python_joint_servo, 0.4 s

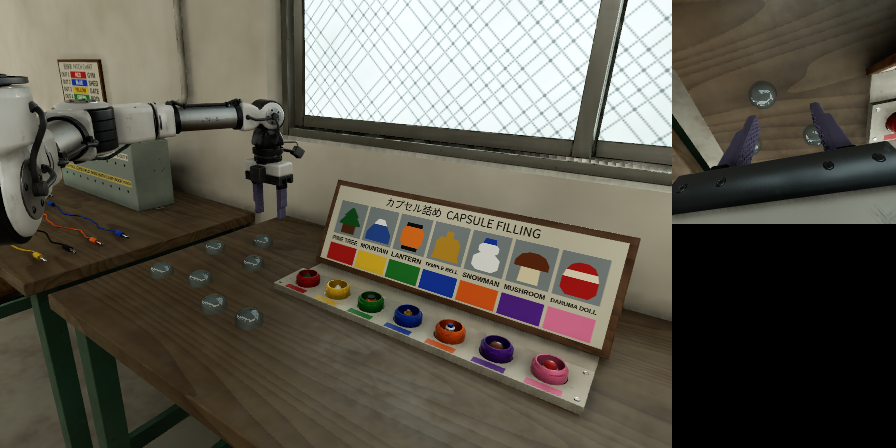R joints -56 93 90 72 -93 -90 -18, 830 208 100, 1 0 -100, 2 -100 0, 62. Torso joints 641. Base. Camera 137 -526 416, 75 58 -33, 62 -79 2
arm.servo_j([-0.969, 1.620, 1.577, 1.256, -1.622, -1.573, -0.308])
arm.gripper.move(0.062)
torso.move(0.641)
base.move(0.000, 0.000, 0.000)

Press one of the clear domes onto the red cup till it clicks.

arm.servo_j([-0.969, 1.555, 1.593, 1.154, -1.564, -1.535, -0.207])
torso.move(0.647)
